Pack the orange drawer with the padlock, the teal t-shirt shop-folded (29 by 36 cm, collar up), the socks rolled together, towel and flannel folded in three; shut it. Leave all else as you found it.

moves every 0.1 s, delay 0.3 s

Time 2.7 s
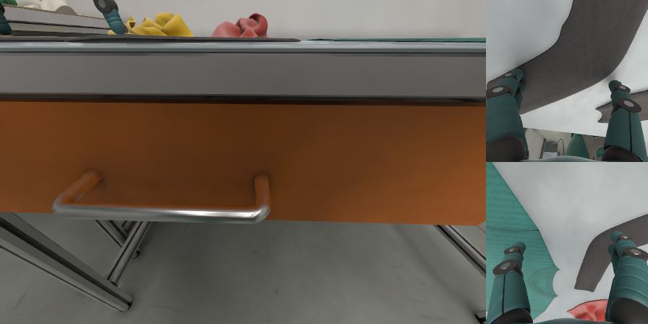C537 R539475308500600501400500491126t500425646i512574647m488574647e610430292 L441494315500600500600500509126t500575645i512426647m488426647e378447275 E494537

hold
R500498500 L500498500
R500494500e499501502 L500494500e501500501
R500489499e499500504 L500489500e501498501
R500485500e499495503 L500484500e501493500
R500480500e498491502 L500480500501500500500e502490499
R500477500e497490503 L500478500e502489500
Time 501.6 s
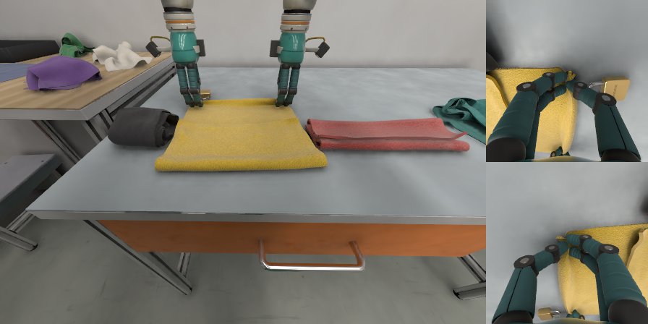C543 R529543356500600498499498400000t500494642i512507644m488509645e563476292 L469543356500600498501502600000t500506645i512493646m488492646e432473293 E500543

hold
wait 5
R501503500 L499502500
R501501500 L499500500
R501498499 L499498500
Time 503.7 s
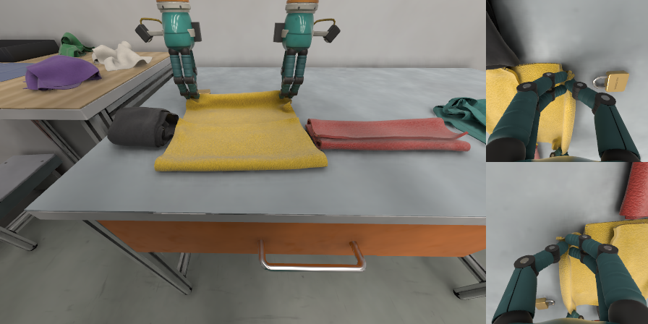C543 R530535350500600498499498400000t500494642i512506644m488509645e573474291 L469535349500600498500502600000t500505645i512493646m488493646e423469292 E500543

hold
hold
hold
hold
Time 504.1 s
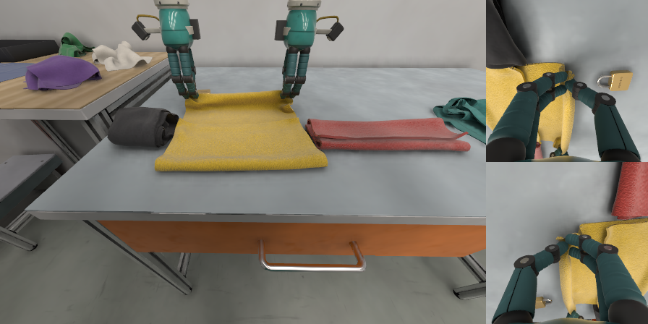C543 R530534349500600497499497400000t500494642i512506644m488509645e574474291 L469535348500600497500503600000t500505645i512493646m488493646e422469292 E500543

R500499498 L501499498
R500497496501500500500 L501497496
R500494493502500500500 L501493493501500500500
R500492490 L501491490502500500500
R501491488502500500500 L501490489502500500500
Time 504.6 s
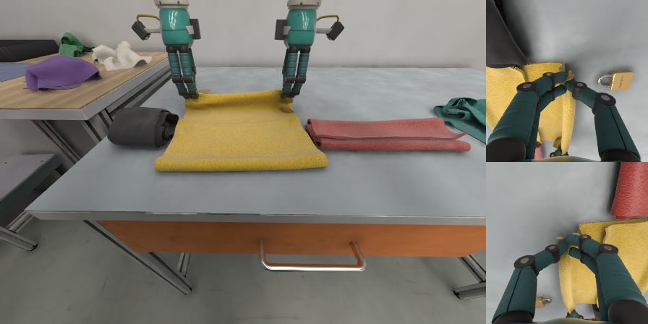C543 R530534348500600498499498400000t500494642i512506644m488509645e576474291 L469534348500600497500503600000t500505645i512493646m488493646e421469292 E500543

R500490488 L501491488502500500500
R501490488502500500500 L501490488502500500500
R500490488502500500500 L501490487502500500500
R501490487502500500500 L501490487502501500500
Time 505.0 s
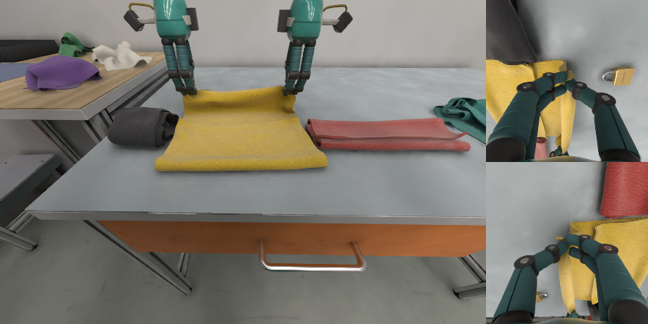C543 R530530343500600501499501400000t500494642i512506644m488509645e581473289 L470530343500600501500499600000t500505645i512493646m488493646e416467290 E500543

R500490487502500500500t500519489 L500490488502501500500
R500489488502500500500 L501489488502500500500
R500489488502500500500 L501488487502499500500
R500489487502500500500 L501488486502500500500
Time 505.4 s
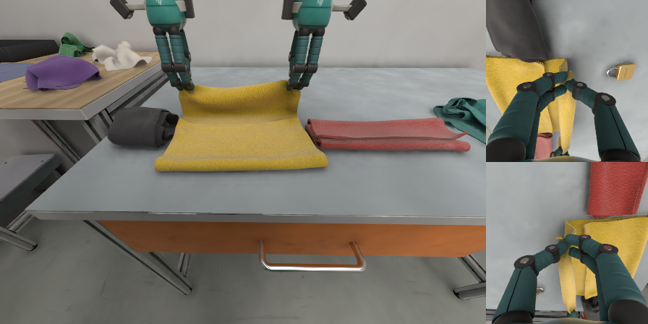C543 R530524337500600505500505400000t500494642i512506644m488509645e587472288 L470525337500600505501495600000t500505645i512493646m488493646e411464289 E500543

R501491487502500500500i500486493 L501490487502500501500
R501493487502500500500 L501493487502500501500
R500497487502500500500 L500497487502500500500
R500500487503500500500m500483492e509498496 L500501486503500500500
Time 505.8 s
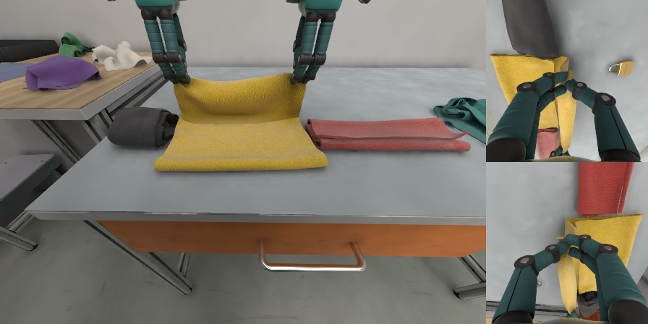C543 R530520332500600509499509400000t500494642i512506644m488509645e591471286 L471520332500600508501492600000t500505645i512493646m488493646e407462287 E500543

R500503487503500500500 L500504486503500500500
R500506486503500500500 L500506486503500500500
R500509485502500500500 L501508486503500500500
R500510486503500500500 L501510486503500500500
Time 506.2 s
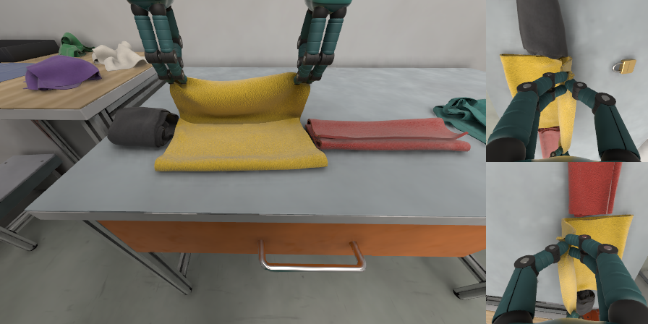C543 R530520326500599513500513401000t500494642i512505644m488509645e595470285 L471520326500599513501487599000t500505645i512493646m488493646e403462285 E500543

R500510486503500500500 L500511486503500500500
R500510486503500500500 L500510486503500500500
R500510486503500500500 L500510486503500500500
R500510486503500500500 L500510486503500500500
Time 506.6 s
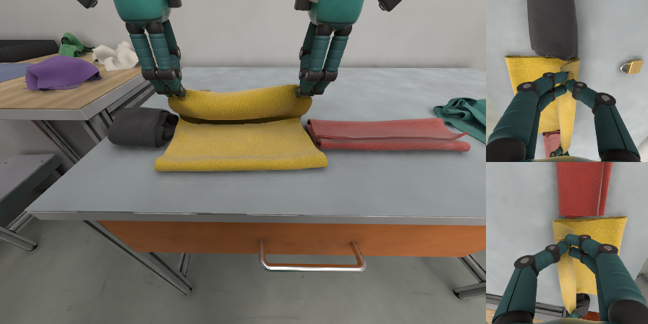C543 R530524320500598518500518402000t500494642i512505644m488509645e598473282 L471524320500598518501482598000t500505645i512493646m488493646e400464284 E500543

R500510486504500500500 L500509486504500500500
R500509487504500500500 L500509487504500500500
R501509487504500500500 L500509487503500500500
R501509488503500500500 L500509488503500500500
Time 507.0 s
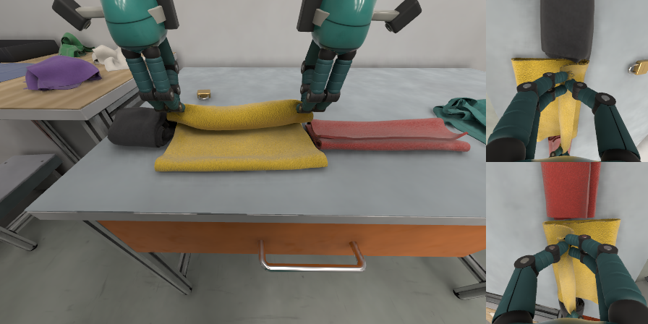C543 R530528314500597523500523403000t500493642i512505644m488508645e601476280 L471528314500597523501477597000t500505645i512493646m488493646e398466282 E500543

R500508489503500500500 L500509488503500500500
R500507491 L500507491502500500500
R500504494502500500500 L500504494502500500500
R500502497 L500502497
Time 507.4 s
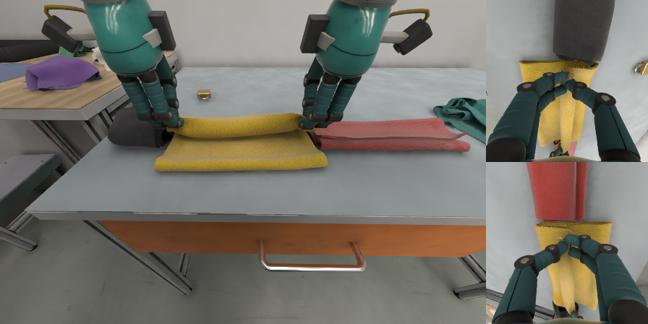C543 R530532309500596528500528404000t500493642i512505644m488508645e602479278 L471532308500596528501472596000t500505645i512493646m488493646e397469281 E500543

hold
hold
hold
R500504498501500500500 L499504498501500500500
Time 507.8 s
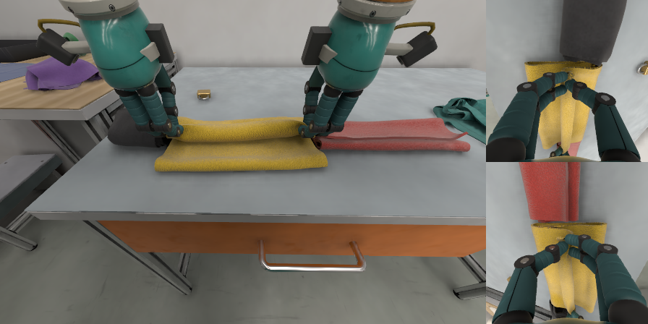C543 R530533307500595530500530405000t500493642i512505644m488508645e603479278 L471533307500596530501470596000t500505645i512493646m488493646e396470280 E500543

R500507496502500501500 L499507495503500500500
R500508495503500501500 L499508494503500500500
R501507496503500500500 L499507496503499500500
L499505497
R500502499 L500502499
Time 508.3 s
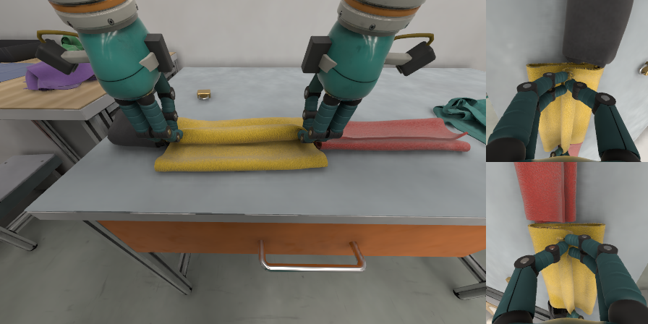C543 R530535306500595532500532405000t500493642i512505644m488508645e603481277 L471535305500595532501468595000t500505645i512493646m488493646e396472280 E500543

hold
hold
R500500500499501500500t500519489 L500500499499500500500m500518491
R500500499497501500500t500512493i500493496m500489495 L500501499497500500500t500483490i500513494m500512494
R500500499496500500500t500499500i500504501m500501500 L500501499496500500500t500498497i500501498m500501498
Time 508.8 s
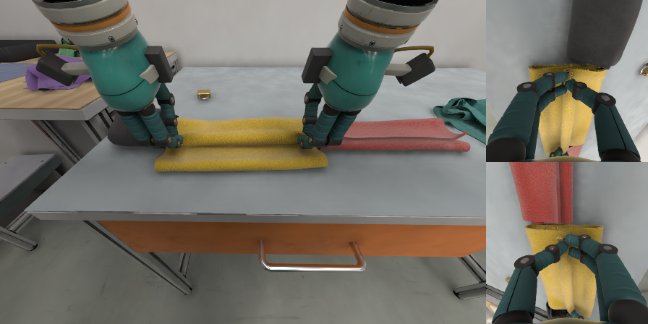C543 R530537305500594534500534406000t500493642i512505644m488508645e604482276 L470537305500594534500466594000t500505645i512493646m488493646e396473279 E500543

R500501499496500500500t500489503i500512503m500509502 L500500499496501500500t500509501i500493501m500493501
R500500499497500500500t500487503i500513503m500510502 L500500499496501500500t500511501i500491501m500492501
R500500499497500500500t500488503i500511502m500510502 L500501499496500500500t500511501i500492501m500492501
R501500499496500500500t500495501i500505500m500504500 L500501499496500500500t500505501i500496501m500496501
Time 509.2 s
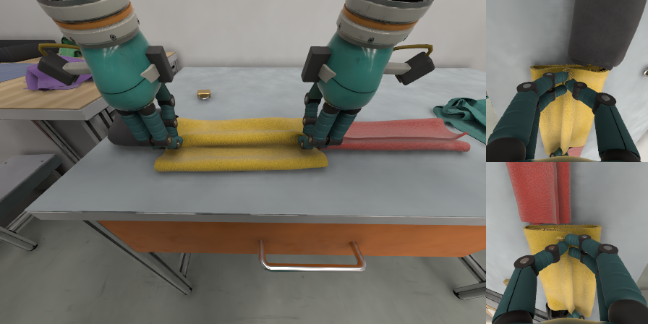C543 R530537305500596529499529404002t500491643i512509645m488510645e603482277 L470537304500596529501471596000t500507644i512491646m488491645e396473280 E500543

R500501499496500500500i500501500m500501500 L500501499496500500500t500501500i500499500e500496501
R500500499497500500500 L500501499496500500500
R500500499497500500500 L500501499497500500500m500501500
hold
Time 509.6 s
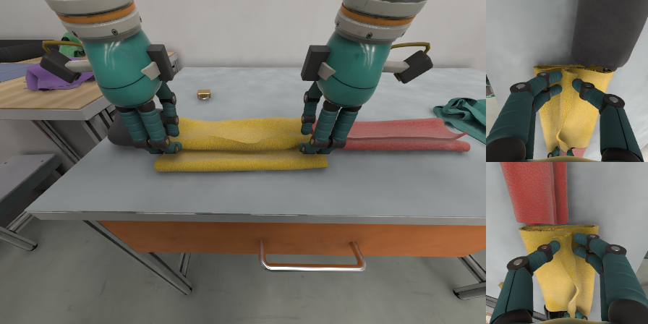C543 R530537304500597524499524403021t500480646i512519646m488519646e603481277 L470538303500597523501477597016t500517646i512484647m488484647e396472280 E500543

R500500500499500499500
hold
hold
hold
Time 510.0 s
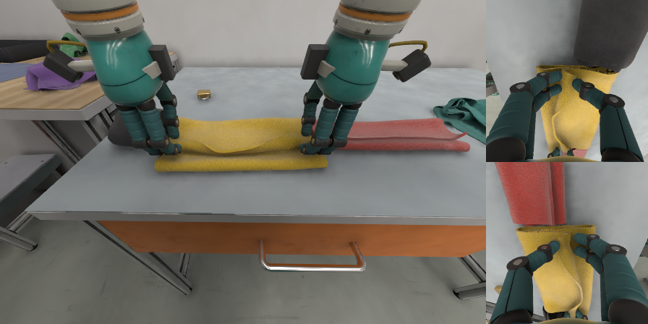C543 R530537304500598521499521402021t500480645i512518647m488518646e602481277 L470538303500598520501480598015t500517646i512485647m488485647e396472280 E500543

hold
R500501498497500501500 L500500497497500500500
R500501495494500501500 L500500495494500500500
R500501493491500500500 L500501493491500500500
R500501491490499500500 L500501490489500500500
